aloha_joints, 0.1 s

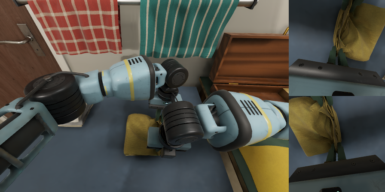R joints 108 26 -87 127 70 -90 100, 385 -42 815, 13 11 -99, 0 -99 -11, 7. L joints 115 -1 -89 70 89 -98 -108, 503 -43 816, -15 12 -98, 0 99 12, 8. Torso joints 338. Base. Head 3 46. Camera 217 4 1240, 70 4 -72, 5 -100 0
[2.005, -0.025, -1.552, 1.214, 1.555, -1.708, -1.889, 0.07, 1.894, 0.456, -1.514, 2.210, 1.227, -1.572, 1.738, 0.07, 0.338, 0.000, 0.000, 0.000, 0.051, 0.797]

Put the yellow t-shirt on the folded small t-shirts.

[2.023, 0.005, -1.517, 1.248, 1.578, -1.725, -1.885, 0.04, 1.932, 0.414, -1.492, 2.192, 1.282, -1.627, 1.755, 0.04, 0.338, 0.000, 0.000, 0.000, 0.051, 0.797]
